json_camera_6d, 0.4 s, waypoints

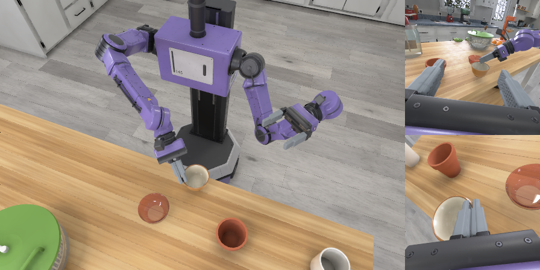R -64 140 885, 38 92 7, -92 38 -3, 5. L 227 -6 845, -87 44 -23, -49 -67 55, 94. Camera 896, 0 -59 -81
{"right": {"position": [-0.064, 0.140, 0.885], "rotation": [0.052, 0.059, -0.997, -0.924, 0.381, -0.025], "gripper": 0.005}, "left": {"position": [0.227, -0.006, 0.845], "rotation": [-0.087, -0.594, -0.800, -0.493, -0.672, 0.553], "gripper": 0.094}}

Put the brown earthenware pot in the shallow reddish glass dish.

{"right": {"position": [-0.155, 0.156, 0.816], "rotation": [-0.098, 0.057, -0.994, -0.972, 0.209, 0.108], "gripper": 0.000}, "left": {"position": [0.227, -0.006, 0.846], "rotation": [-0.087, -0.595, -0.799, -0.493, -0.671, 0.553], "gripper": 0.094}}
